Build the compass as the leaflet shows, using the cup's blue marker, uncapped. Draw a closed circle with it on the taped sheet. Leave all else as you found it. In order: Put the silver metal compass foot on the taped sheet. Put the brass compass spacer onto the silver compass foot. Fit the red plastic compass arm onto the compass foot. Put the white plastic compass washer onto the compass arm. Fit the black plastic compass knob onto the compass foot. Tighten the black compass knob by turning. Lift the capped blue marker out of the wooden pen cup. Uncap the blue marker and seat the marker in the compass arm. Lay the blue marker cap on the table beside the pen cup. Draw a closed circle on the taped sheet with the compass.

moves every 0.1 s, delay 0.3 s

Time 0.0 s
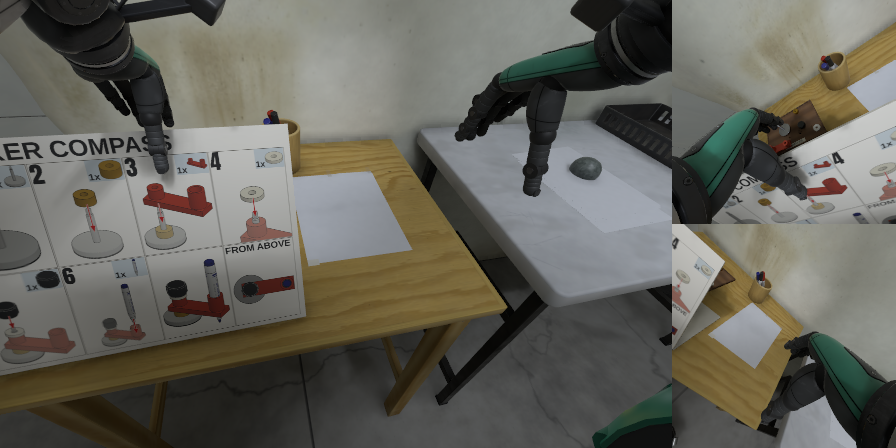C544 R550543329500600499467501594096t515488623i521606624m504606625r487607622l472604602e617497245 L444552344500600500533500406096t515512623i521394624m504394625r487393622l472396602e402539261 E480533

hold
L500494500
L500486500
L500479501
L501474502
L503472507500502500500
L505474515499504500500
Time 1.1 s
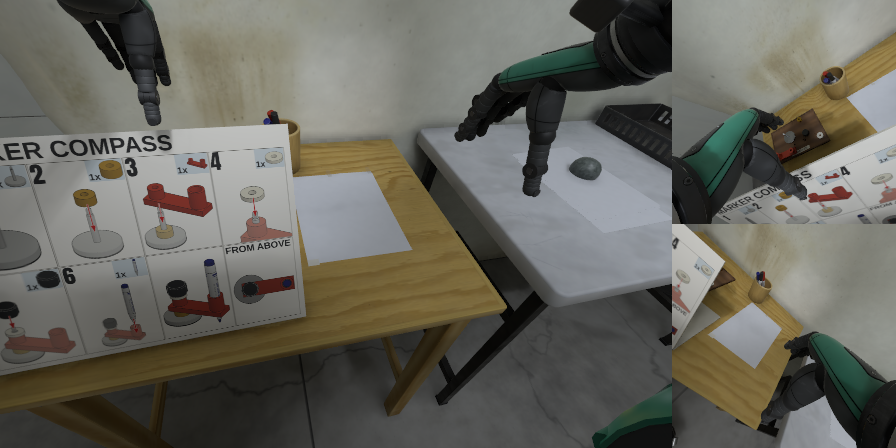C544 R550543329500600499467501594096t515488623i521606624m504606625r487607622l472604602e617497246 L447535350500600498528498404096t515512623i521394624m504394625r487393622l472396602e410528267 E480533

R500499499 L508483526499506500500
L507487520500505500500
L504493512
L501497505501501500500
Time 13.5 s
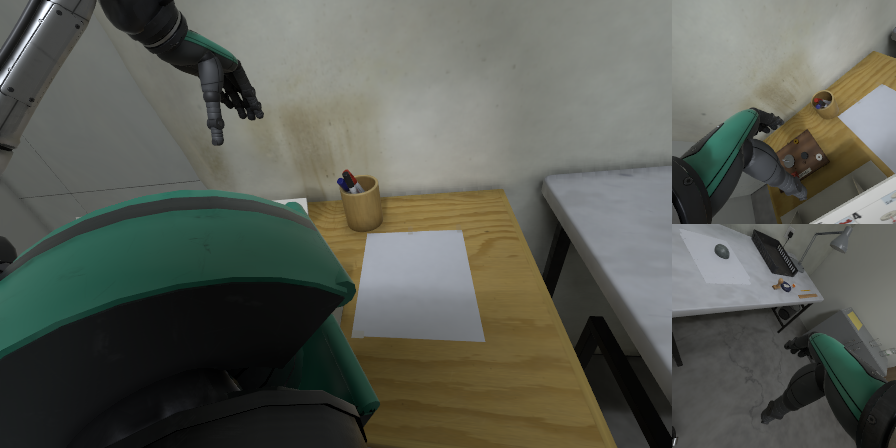C536 R604545181499600500592501539096t515488623i521606624m504606625r487607622l472604602e524500108 L454528369499600496473495404096t515512623i521394624m504394625r487393622l472396602e402526295 E567532

hold
Li501500500r500508501l500502501
Li502500500m501500500r500538496l502520507
Lm502500500r502563471l505552498
Li502500500r502555450l507562471
Lr502528451l505543452
Lr501505472l502514460
Ll501501484
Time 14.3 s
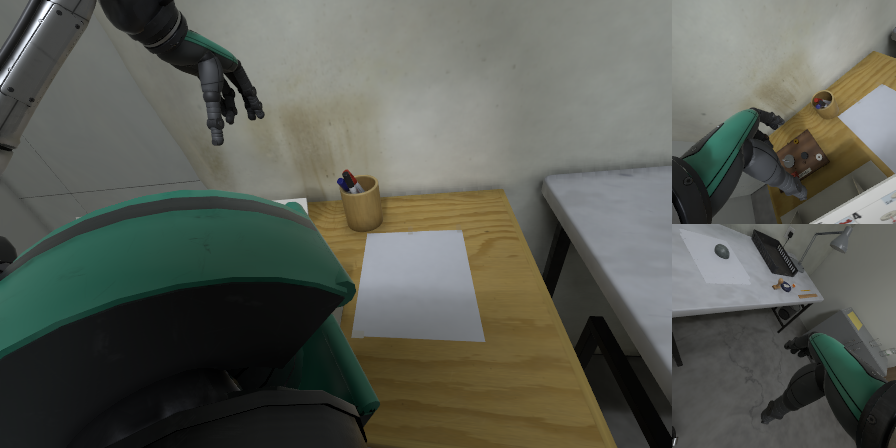C536 R604545181499600500592501539096t515488623i521606624m504606625r487607622l472604602e524500108 L454528369499600496473495404096t515512623i523394624m506394625r489455596l476447601e402526295 E567532

Lr500499497l501500498
Lr500500498l501500498
L501502502499498500500l500500498
L504505507498496499500e501492502
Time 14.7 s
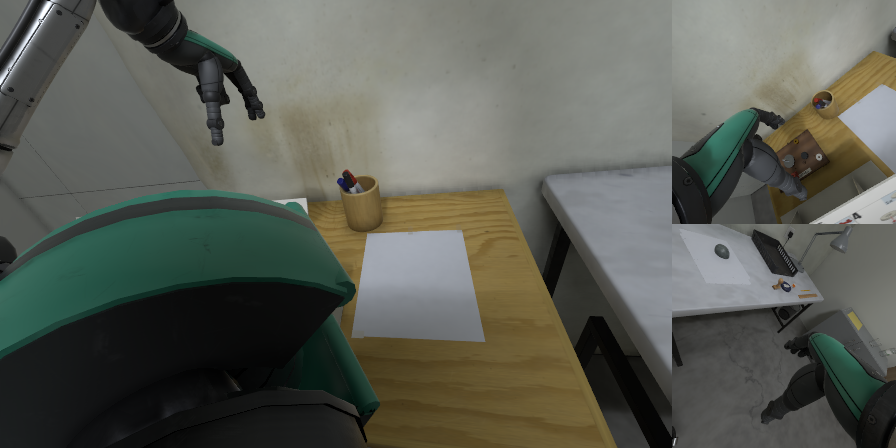C536 R604545181499600500592501539096t515488623i521606624m504606625r487607622l472604602e524500108 L454528369499600496473495404096t515512623i524395624m506394625r490459567l479462563e402526295 E567532

L507509512496494498500l500500499e502486503
L508514515494491498500l500499499e504482505
L509519518494487498500e506478506
L509525522493484499500e508474508
L506530524493482499500e511471510
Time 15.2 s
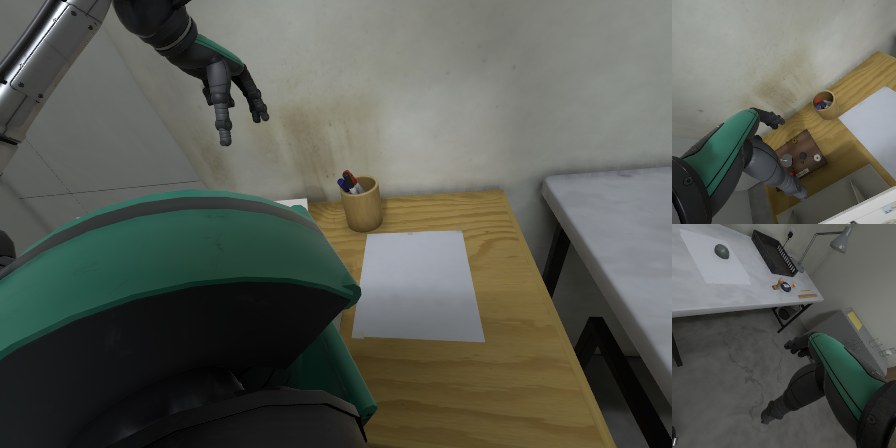C536 R604545181499600500592501539096t515488623i521606624m504606625r487607622l472604602e525500108 L456531372501600491480491402096t515512623i524395624m506394625r490460566l479462560e403521297 E567532

L502535526494479499500e514470511
L496539526494476500500e517470513
L490543525495474501500e520470515
L483545524497472503500e522471515
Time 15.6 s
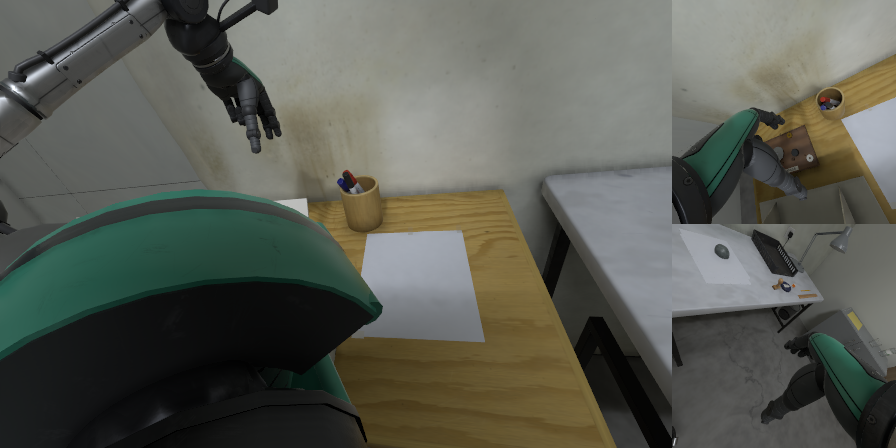C536 R604545181499600500592501539096t515488623i521606624m504606625r487607622l472604602e524500108 L460542382506598481504480402096t515512623i524395624m506394625r490460566l478461560e408509301 E567532

L475544522500472505500e524473516
L467541519502472506500e526477516
L461536516503473506500e526480516
L458530514505475507500e526483516
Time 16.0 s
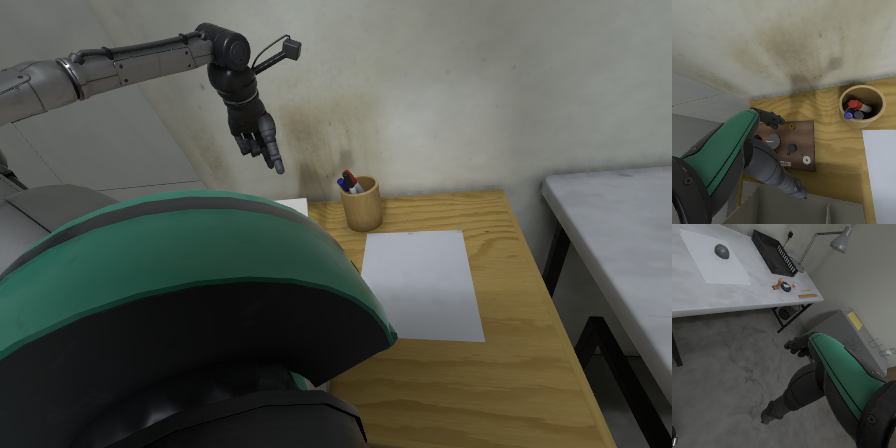C536 R604545181499600500592501539096t515488623i521606624m504606625r487607622l472604602e524500108 L455561392512597477542474413096t515512623i524395624m506394625r490460566l478461560e417496309 E567532

L457524511506478508500e525486515
L457519508507481508500e523490514
L461512506507484507500e520492512
L466507505506487506500e517494510
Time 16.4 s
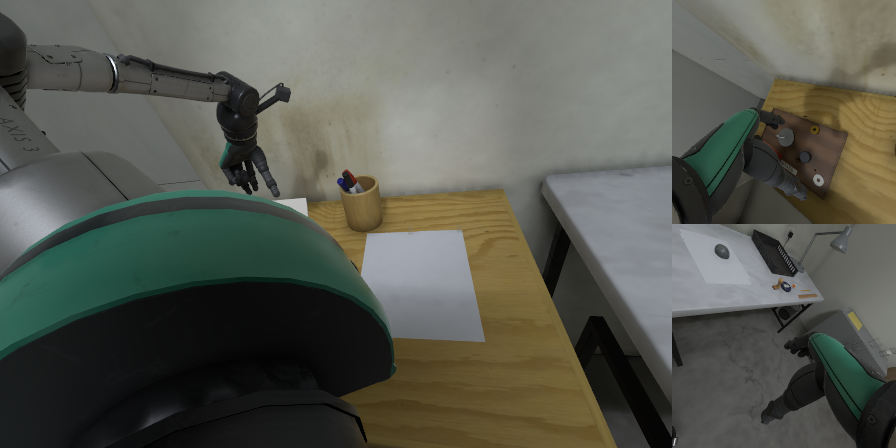C536 R604545181499600500592501539096t515488623i521606624m504606625r487607622l472604602e524500108 L438576400510599487574483435096t515512623i524395624m506394625r490460566l478461560e428489316 E567532

L473504503505490505500e514496508
L482502502504493504500e510498505
L490500501e505499503
L496500500501499501500
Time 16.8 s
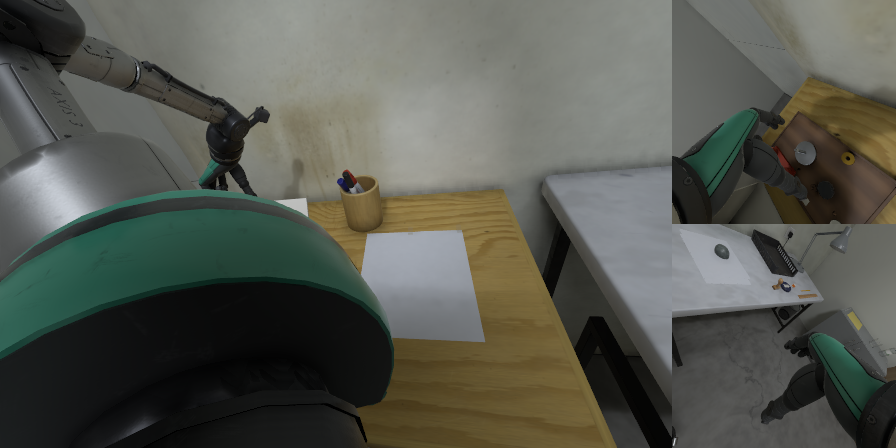C536 R604545181499600500592501539096t515488623i521606624m504606625r487607622l472604602e524500108 L422582403503600497588496452096t515512623i524395624m506394625r490460566l478461560e436487320 E567532

hold
hold
L501501500i500502501
L500509500t500494501i500508501m500506500
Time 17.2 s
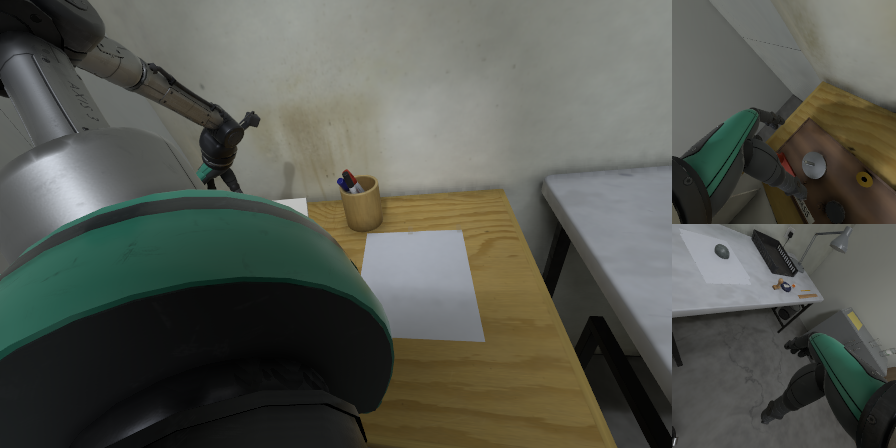C536 R604545181499600500592501539096t515488623i521606624m504606625r487607622l472604602e524500108 L418582403500600500590500457096t515512623i524395624m506394625r490460566l478461560e437486321 E567532

L500519500t500490501m500511500
L500525500t500492501m500505500
L500527500t500495500i500503500m500505500
L500523500t500496501
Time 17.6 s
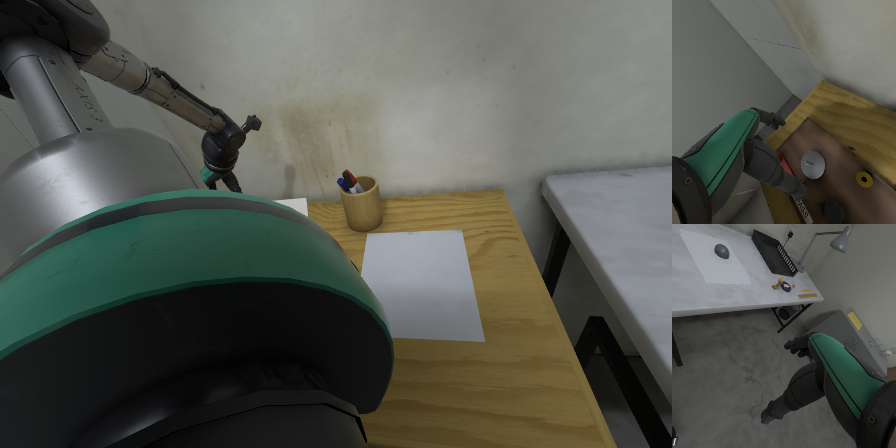C536 R604545181499600500592501539096t515488623i521606624m504606625r487607622l472604602e524500108 L418586403500600500590500457091t515507624i524402626m506399625r490460566l478461560e437488323 E567532

L500517500t500489501i500506501m500506500r500500498l501500498
L500509500t500498500i500501500m500501500r501500500l501500500
L500503500t500503500i500499500r500500501
Lt500506499r500500501l500500501
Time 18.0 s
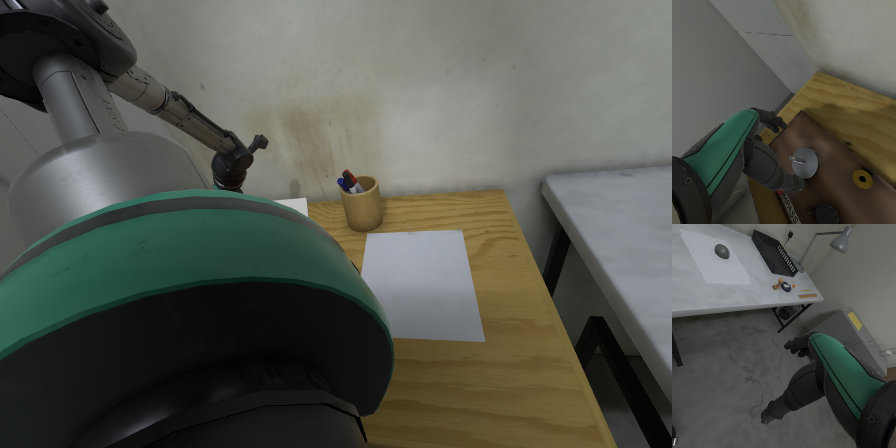C536 R604545181499600500592501539096t515488623i521606624m504606625r487607622l472604602e524500108 L418596403500600500590500457080t515499625i524405626m506405625r490460566l479461560e438493327 E567532

hold
hold
hold
hold
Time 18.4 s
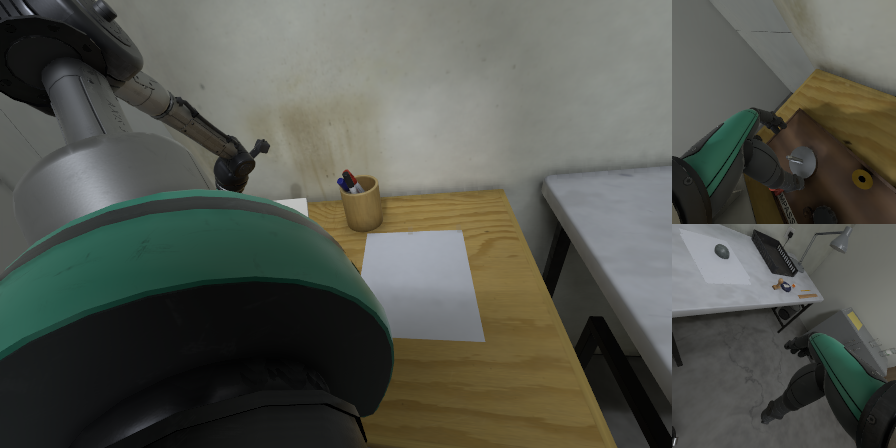C536 R604545181499600500592501539096t515488623i521606624m504606625r487607622l472604602e524500108 L418597403500600500590500457082t515502624i524404626m506404625r490460566l479461560e438493327 E567532

L501507498t500494500i500503500m500505500
L502515496
L502520495t500494500i500503500m500505500
L502520496t500494500i500503500m500505500
L502518498t500494500i500503500m500505500
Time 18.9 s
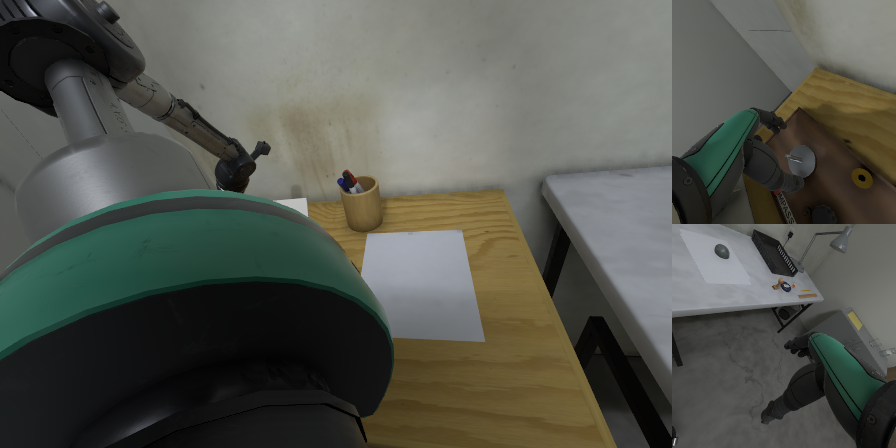C536 R604545181499600500592501539096t515488623i521606624m504606625r487607622l472604602e524500108 L418600403500600500590500457076t515498624i524407626m506408625r490460566l479461560e438494328 E567532

L501516499t500495500i500503500m500505500
L500513500t500495500i500503500m501505500
L500510500t500495500i500503500m501505500
L499505500t499500500i500503500m500505500
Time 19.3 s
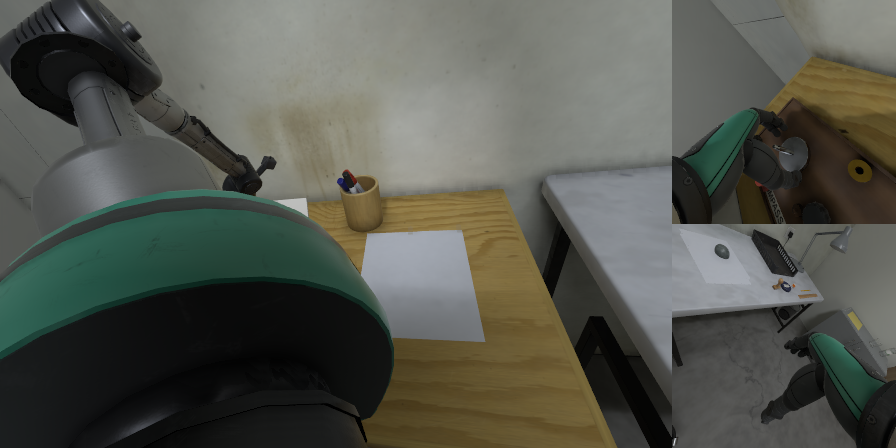C536 R604545181499600500592501539096t515488623i521606624m504606625r487607622l472604602e524500108 L419608401500600500590500457065t515491624i524410626m506414625r490460566l479461560e439498331 E567532

L500504500500501500500i500503499m500505500
Li500503500m500505500
L501504500499500500500t500499500i500504500m500505500
Li500505500m500505500
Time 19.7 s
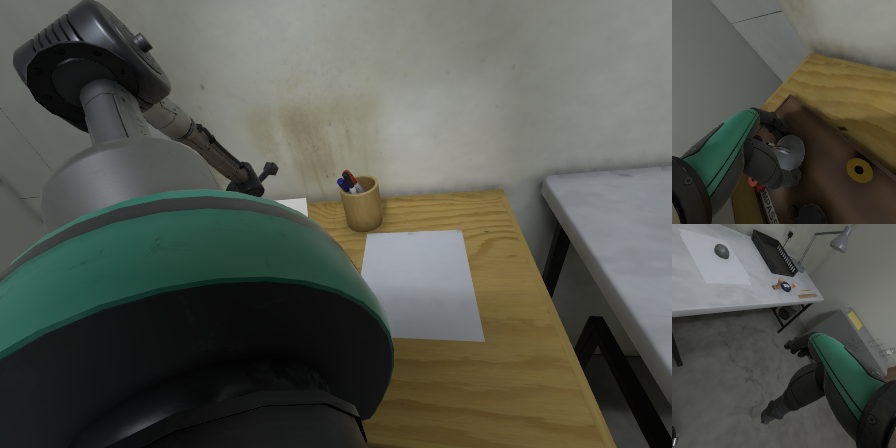C536 R604545181499600500592501539096t515488623i521606624m504606625r487607622l472604602e524500108 L419610402500600501590500456060t515491624i524414626m506418625r490460566l479461560e439500333 E567532

L501504499
Li500505500m500505500
Li500505500
Li500505500m500500501
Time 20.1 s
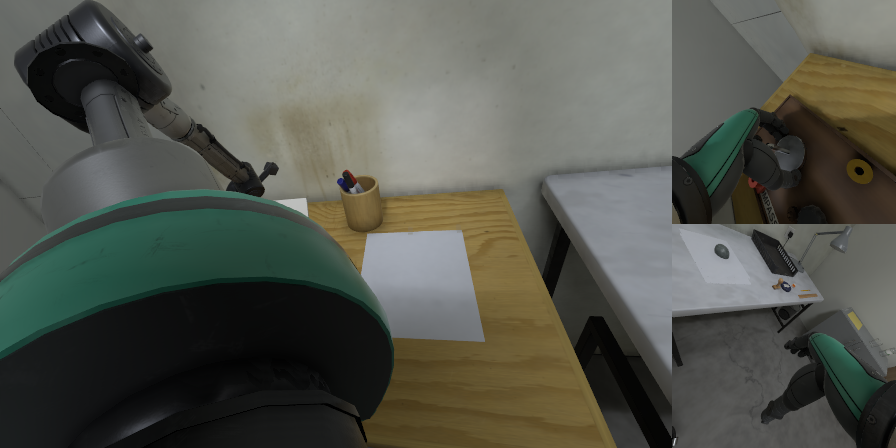C536 R604545181499600500592501539096t515488623i521606624m504606625r487607622l472604602e524500108 L419610402500600500590500457056t515491624i524418625m506423625r490460566l479461560e439500333 E567532

L501502499i500505500m500499500
L501500499i500505500
L501499500i499500500m500501500
Lt500489500i499504500m500506499r500500499l500500499
Lt501478498i499509499m500510498r500500497l500500497
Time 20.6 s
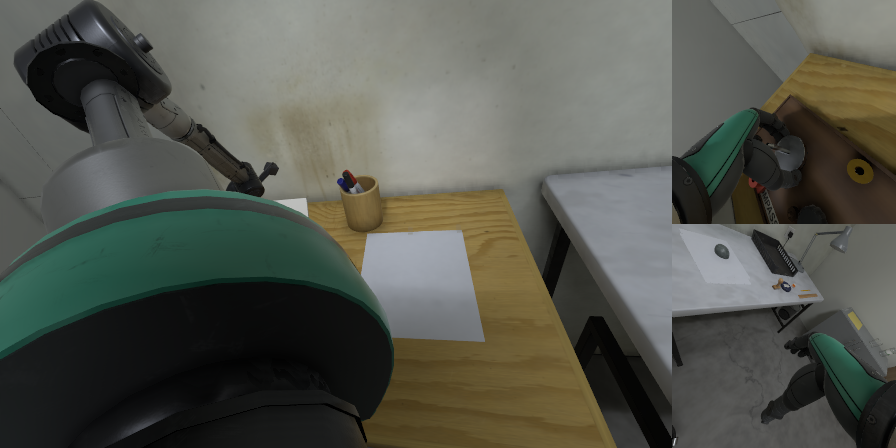C536 R604545181499600500592501539096t515488623i521606624m504606625r487607622l472604602e524500108 L419610402500600500590500457054t515492624i524423625m506423625r490460566l479461560e439500332 E567532

Lt501472495i499514497m499513496l501500497
Lr500500497
Lt502473495i499515497m500515496r500500497l501499497
hold
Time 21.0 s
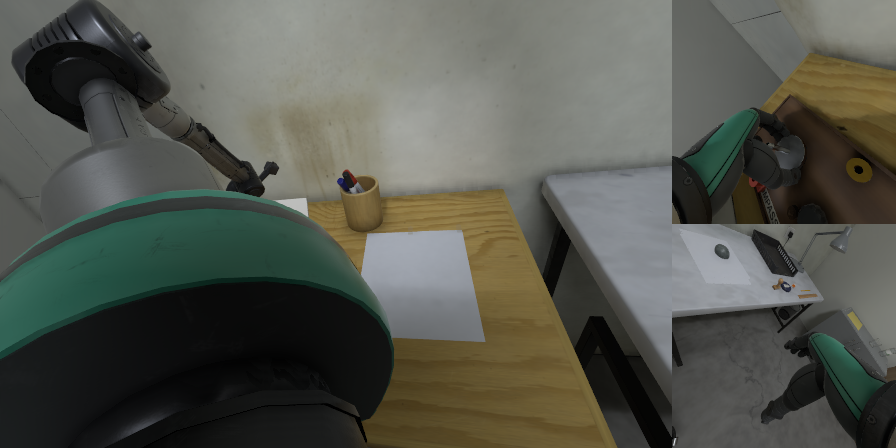C536 R604545181499600500592501539096t515488623i521606624m504606625r487607622l472604602e524500108 L419610401500600500590500456050t515489624i524424626m506424625r490460564l479461557e439499332 E567532

L499497500r500500497
L500495500t502472495r500500497l500500498
L500489500
L500483499m499514496r500499497l500500498
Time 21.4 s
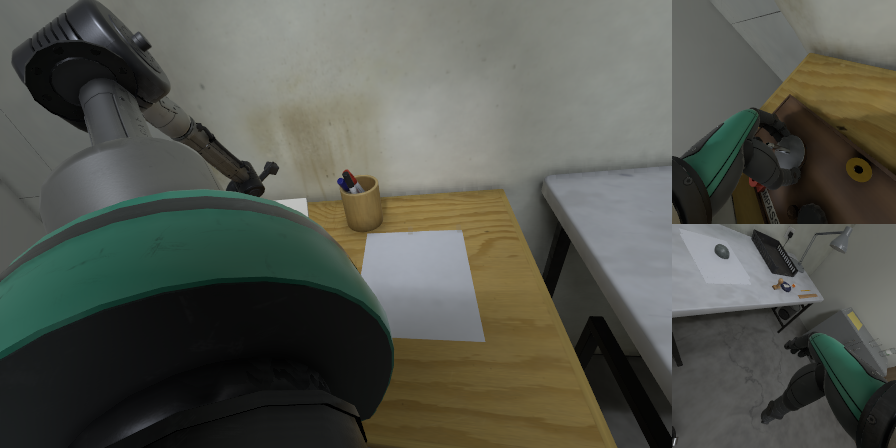C536 R604545181499600500592501539096t515488623i521606624m504606625r487607622l472604602e524500108 L419610401500600500590500456049t515489624i524424625m507425625r490460561l479460555e439499332 E567532

L502479499
L507479498
L517483495r499499499l500499499
L527487492500501500500
